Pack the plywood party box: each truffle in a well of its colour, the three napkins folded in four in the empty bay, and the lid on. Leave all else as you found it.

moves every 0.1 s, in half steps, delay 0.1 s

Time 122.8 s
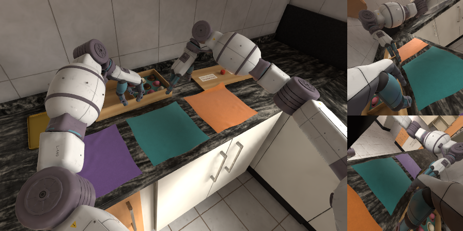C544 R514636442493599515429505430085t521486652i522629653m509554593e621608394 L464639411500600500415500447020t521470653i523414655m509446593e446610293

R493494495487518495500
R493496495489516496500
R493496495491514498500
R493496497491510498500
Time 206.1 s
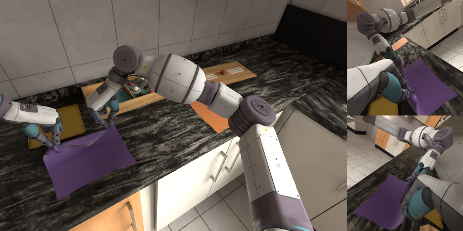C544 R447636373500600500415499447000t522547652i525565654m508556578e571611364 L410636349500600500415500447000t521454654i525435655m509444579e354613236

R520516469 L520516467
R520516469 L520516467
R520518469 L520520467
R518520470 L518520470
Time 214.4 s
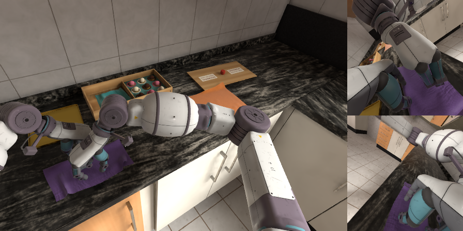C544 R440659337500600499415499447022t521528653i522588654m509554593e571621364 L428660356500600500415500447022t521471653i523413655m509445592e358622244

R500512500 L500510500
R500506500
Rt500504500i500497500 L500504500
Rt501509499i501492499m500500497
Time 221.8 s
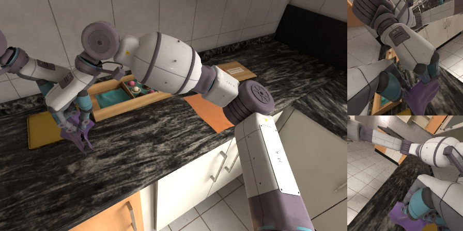C544 R438607344499600499415499447000t522549652i525568653m509556578e562596363 L426608363500600500415500447000t516448652i533438655m509445579e365597255

hold
hold
hold
hold
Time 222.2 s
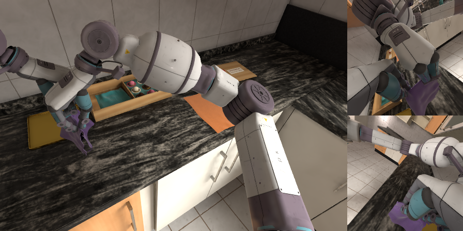C544 R438607344500600499415499447000t522549652i525568653m509556578e562596363 L426608363500600500415500447000t516448652i533438655m509445579e365596255

hold
R500500498 L500500500
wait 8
R509502496 L508502498
R519504494 L517504495
R531504492 L531504492
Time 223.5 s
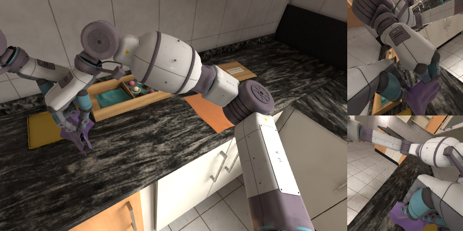C544 R438608343500600499415499447000t522549652i525568653m509556578e563596363 L426608363500600500415500447000t516448652i533438655m509445579e365596255

R538506488 L538504488
R540506486 L540506488
R540506488 L540508488
R540508488 L540508488
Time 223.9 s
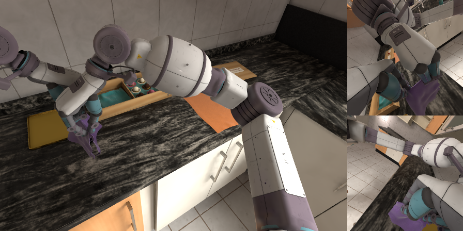C544 R446609341499600500415499447000t522549652i525568653m509556578e570597363 L434609360499600500415500447000t516448652i533438655m509445579e365597256

R540508488 L538508488e500496498
R540508488 L538506488
R538506488 L536506489
R529510494 L529512494
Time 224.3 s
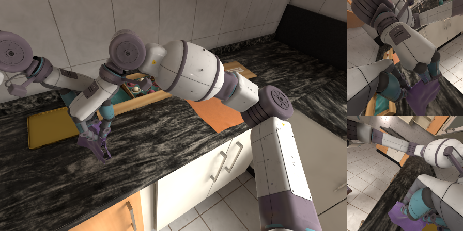C544 R454610339499600500415499447000t522549652i525568653m509556578e579599362 L442611358499600500415499447000t516448652i533438655m509445579e366596256

R518518500 L519518502
R502526512 L502526512
R491532518 L492530520
R486534521 L484534524
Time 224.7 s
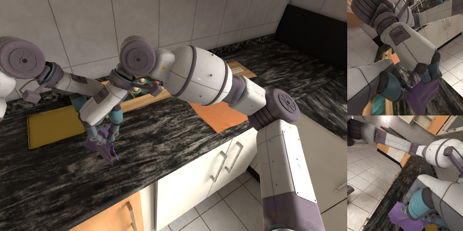C544 R459614339499600500415499447000t522549652i525568653m509556578e583601361 L447615358499600500415499447000t516448652i533438655m509445579e366598258

R486532521 L484534524
R487528519 L487528519e501512504
R491526516 L489522516e500508502
R494518511 L492518512e500508502
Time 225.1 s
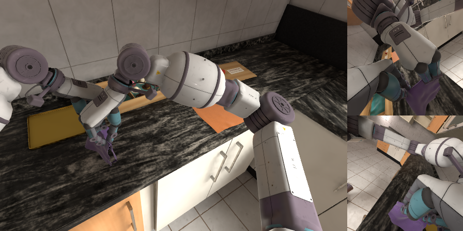C544 R456621343500600499415499447000t522549652i525568653m509556578e581605362 L444622363500600500415500447000t516448652i533438655m509445579e367602259

R494512509 L494514509e500502500
Le500502500
hold
hold
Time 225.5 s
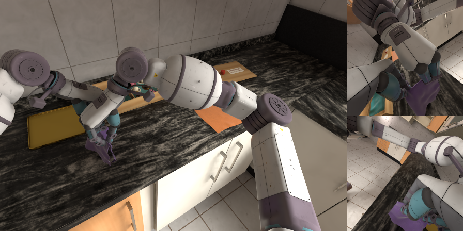C544 R454624345500600499415499447000t522549652i525568653m509556578e581606362 L442625365500600500415500447000t516448652i533438655m509445579e367603259

hold
hold
hold
hold
hold
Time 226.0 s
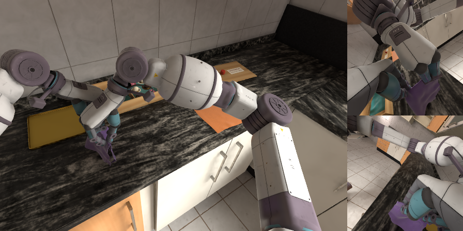C544 R455624345499600499415499447000t522549652i525568653m509556578e581606362 L442624364500600500415500447000t516448652i533438655m509445579e367603259

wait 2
R498506502 L499506504
R497512507 L497512507
R494520509 L494520511
R492524512 L491522514
R492526512 L491524514
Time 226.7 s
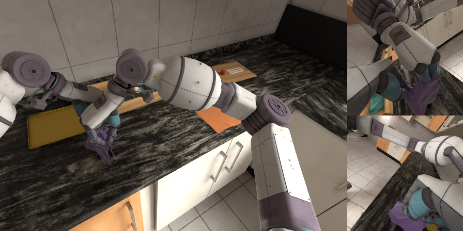C544 R454626346499600499415499447000t522549652i525568653m509556578e580608362 L442627366500600500415500447000t516448652i533438655m509445579e367604260

R492526512 L492524512
R492526512 L492526512
R492524512 L490526512
R494522511 L490522512
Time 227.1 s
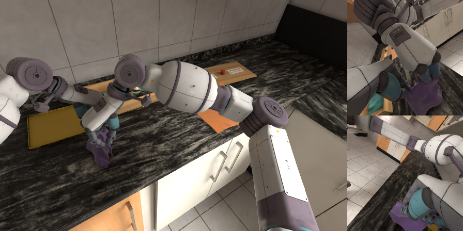C544 R452632349500600499415499447000t522549652i525568653m509556578e579610363 L440632368500600500415500447000t516448652i533438655m509445579e367608261

R496520509 L494518509
R495514505 L495514507e500500500
R496508503 L497510505
L496504503
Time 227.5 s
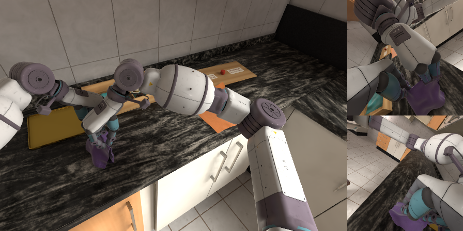C544 R451636351500600499415499447000t522549652i525568653m509556578e579613363 L439636371500600500415500447000t516448652i533438655m509445579e368609262

R500502500
hold
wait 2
R497500507e500494500 L496502509
R491502516 L491504518
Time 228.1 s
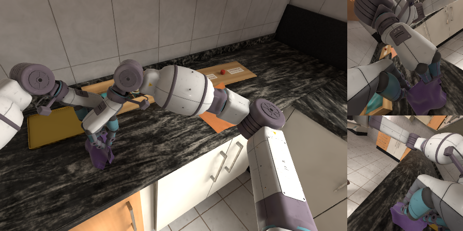C544 R451636352500600499415499447000t522549652i525568653m509556578e578613363 L438637371500600500415500447000t516448652i533438655m509445579e368609262

R485508527 L487508527
R482516534 L482514534
R484522534 L482522534
R485528529 L484528530
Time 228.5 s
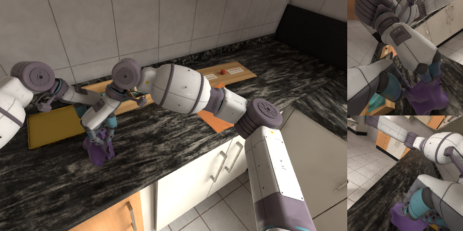C544 R448638357499600499415499447000t522549652i525568653m509556578e576613363 L436638376500600500415500447000t516448652i533438655m509445579e370610265

R487534525 L485530525
R486536523 L487532525e508510511
R488536523 L486536523e508512511
R490538522 L488538521e508518511
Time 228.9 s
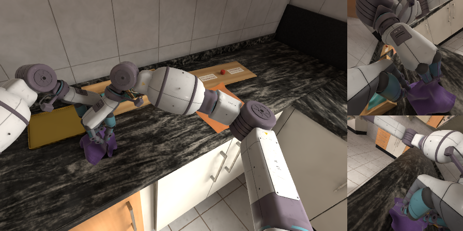C544 R445644362500600499415499447000t522549652i525568653m509556578e572616364 L433645382500600500415500447000t516448652i533438655m509445579e372613268

R490540520 L490538520e508518511
R491542516 L491538518e505514505
R492536512 L493534514
R494532509 L494530509
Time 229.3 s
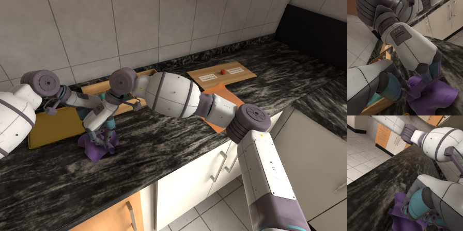C544 R442653367500600499415499447000t522549652i525568653m509556578e570620364 L430653386500600500415500447000t516448652i533438655m509445579e374617270

R497524507 L493524507
R499518504 L495516505
L498508502
R500504500
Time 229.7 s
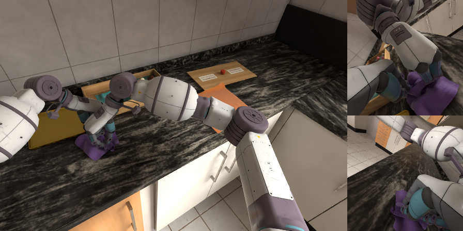C544 R441658368499600499415499447000t522549652i525568653m509556578e570622364 L429659388500600500415500447000t516448652i533438655m509445579e374620271

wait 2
Ri502487496
Rt501505498i501495498m500500502 Lt507492497i495510496m500500503
R502500502t500491500i499508500m500498508 Lt506510500i493493500m500502508
Rt500481501i498518501m500497510 Lt506522501i493477501m500501509
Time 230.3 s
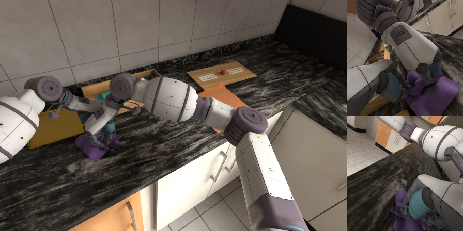C544 R441658368499600500415499447000t522549652i525568654m509556579e569623364 L429659388500600500415500447000t515448652i532438655m509445579e375620271

Rt499479502i497520502m500499510 Lt509523501i494473500m500500508
Rt499486501i498513501m500500506 Lt505519500i494475497m500499507
Lt501507500i497489498
Rt500499500m500500503 Lt499501500i499498500
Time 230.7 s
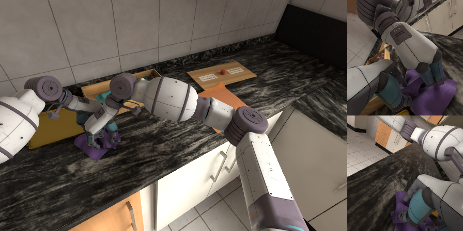C544 R441658368500600499415499447020t521530653i522587655m509554590e570623364 L429659388500600500415500447021t522471653i523414655m509446590e375620271

Lt499498500i500502501
hold
hold
Ri500499500 L500498500
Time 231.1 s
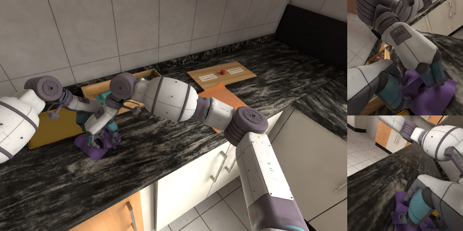C544 R441658368500600500415499447022t521528653i522588654m509554593e570623364 L429659388500600500415500447023t522472653i522412655m509445592e375620271

R500498500
L500498500
R500498500 L500498500
R500498500
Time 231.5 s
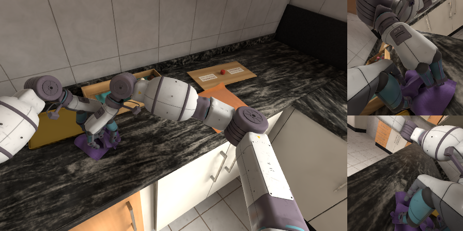C544 R441658368500600500415499447022t521529653i522587654m509554593e570622364 L429658388500600500415500447022t522472653i522412655m509445592e375620271

L500498500
R500498500 L500498500
hold
R500498500 L500498500
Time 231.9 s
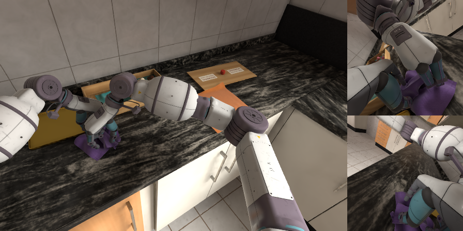C544 R441657368500600500415499447022t521529653i522587654m509554593e570622364 L429658388500600500415500447022t522472653i522412655m509445592e375620271

hold
hold
hold
R500486500 L500484500
R502472498 L502466498
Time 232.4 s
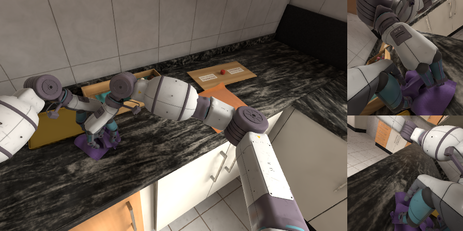C544 R441657368500600500415499447022t521529653i522587654m509554593e570622364 L429658388500600500415500447022t522472653i522412655m509445592e375619271

R504456497 L500448490
R509448496 L498442482e492470491
R518450500 L491448465e478470472
R530458506 L484462450
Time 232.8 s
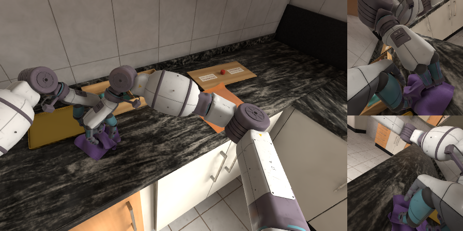C544 R442649368500600500415499447022t521528653i522587654m509554593e570618364 L429648386499600500415500447022t522472653i522412655m509445593e374615270

R543468510 L478474439
R551474512 L477478433
R556478515 L476480431
R556478515e542486494 L476480431
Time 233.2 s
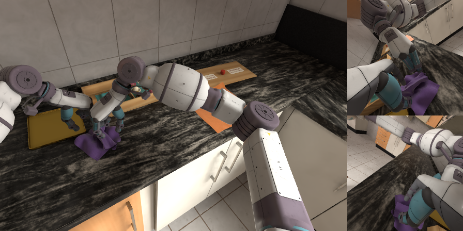C544 R451642370499600500415499447022t521529653i522587655m509554593e577616363 L425642374499600501415500447022t522472653i522412655m509445593e366613259

R556478515 L476480431e468492441
R554478516 L476480431e469490439
R548482515 L478482439
R541486512 L482486449
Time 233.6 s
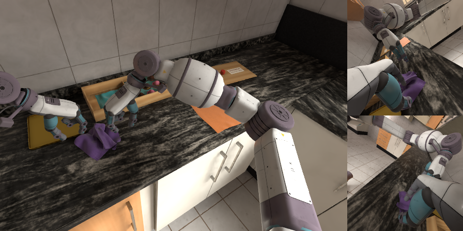C544 R463637373499600500415499447022t521529653i522587654m509554593e587613361 L420637359499600501415500447022t522472653i522412655m509445593e359611246

R531488510 L487490464
R522492506 L489494476
R513498504 L495496487
hold
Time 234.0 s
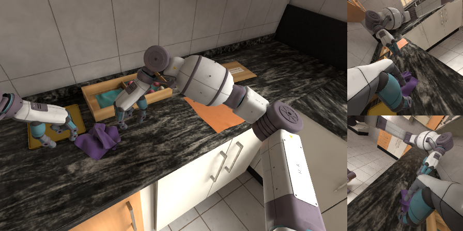C544 R470634375499600500415499447022t521529653i522587654m509554593e592613360 L416635350499600501415500447022t522472653i522412655m509445593e355611238

L500500500
R498500500
hold
hold
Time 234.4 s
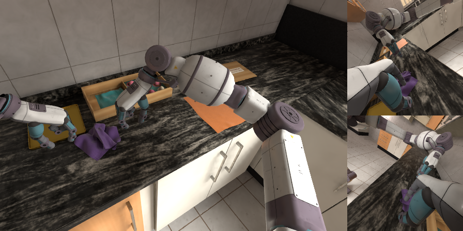C544 R471634375500600499415499447022t521529653i522587654m509554593e592613360 L416634350500600500415500447022t522472653i522412655m509445593e355611238

L511508504500504500500t500498500i501503500
L524518509500508500500t500496500i501505500
L538530517500512500500e512508530
L547536523500516500500t500497500i500505500e515512536
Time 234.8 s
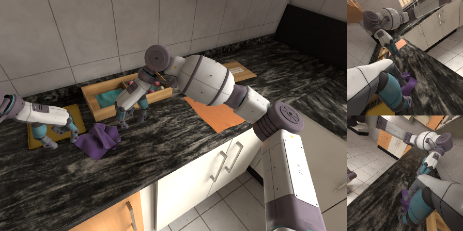C544 R470634375500600500415499447022t521529653i522587655m509554593e592613360 L419636350500600500414500449020t522470653i523415655m509445593e356612240

L552540524500518500500t500497500e518516541
L551542522500518500500
L547544521500514500500t499500500i500501500
L540546518500512500500t500497499i501505499m500500499
